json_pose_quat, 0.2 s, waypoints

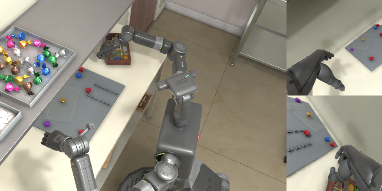R 513 -461 96, -1 1 -100, 95 31 0, 19, tips 17 23 107, 17 70 108, 7 43 74, -10 40 66, -21 39 60. L 495 238 267, 6 -17 -98, -94 33 -11, 96, tips 15 12 123, 21 -106 124, 4 -106 125, -13 -107 122, -28 -104 102. Base. Camera 157 868 1495, 5 -63 -77, -96 -24 13
{"right": {"position": [0.513, -0.461, 0.096], "rotation": [0.004, -0.589, -0.808, 0.000], "gripper": 0.019, "thumb": [0.017, 0.023, 0.107], "index": [0.017, 0.070, 0.108], "middle": [0.007, 0.043, 0.074], "ring": [-0.010, 0.040, 0.066], "little": [-0.021, 0.039, 0.060]}, "left": {"position": [0.495, 0.238, 0.267], "rotation": [0.026, 0.572, -0.815, 0.088], "gripper": 0.096, "thumb": [0.015, 0.012, 0.123], "index": [0.021, -0.106, 0.124], "middle": [0.004, -0.106, 0.125], "ring": [-0.013, -0.107, 0.122], "little": [-0.028, -0.104, 0.102]}, "base": [0.000, 0.000, 0.000]}

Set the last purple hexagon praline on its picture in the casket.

{"right": {"position": [0.538, -0.388, 0.097], "rotation": [0.003, -0.606, -0.795, -0.001], "thumb": [0.016, 0.023, 0.107], "index": [0.016, 0.070, 0.108]}}
